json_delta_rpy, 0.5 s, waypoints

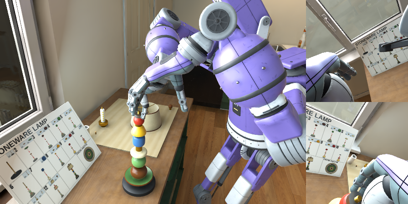R 480 4 338, 0 0 -100, 42 -91 0, 25, tips 13 26 124, 24 65 125, 6 66 125, -10 43 55. L 493 230 482, 0 0 -100, -91 42 -1, 96, tips 15 12 123, 21 -106 124, 4 -106 125, -13 -107 122. Base. Camera 675 669 722, -31 -84 -44, -94 34 3

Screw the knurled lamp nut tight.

{"right": {"position": {"x": -0.3, "y": 0.4, "z": -0.1}, "rotation": {"roll": 0.4, "pitch": -0.1, "yaw": 32.3}, "grip": 0.34, "thumb": {"thumb_x": 0.1, "thumb_y": -4.5, "thumb_z": 0.3}, "index": {"index_x": 0.2, "index_y": 3.7, "index_z": 0.1}, "middle": {"middle_x": 0.0, "middle_y": 4.7, "middle_z": 0.2}, "ring": {"ring_x": 0.0, "ring_y": -0.9, "ring_z": 0.8}}, "left": {"position": {"x": 0.2, "y": 0.1, "z": 0.1}, "rotation": {"roll": 0.2, "pitch": -0.8, "yaw": 0.0}}, "base": {"forward": -0.6, "left": 0.3, "turn_left": 0.0}}
